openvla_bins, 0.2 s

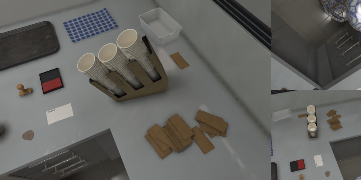R -249 438 401, 3 52 86, -64 -65 41, 142, tips 0 -82 147, 71 41 147, -71 41 147. Base. Camera 831, -3 -52 -86

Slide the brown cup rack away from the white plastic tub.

128 128 128 128 128 128 255 128 128 128 128 128 128 128 128 128 159 119 125
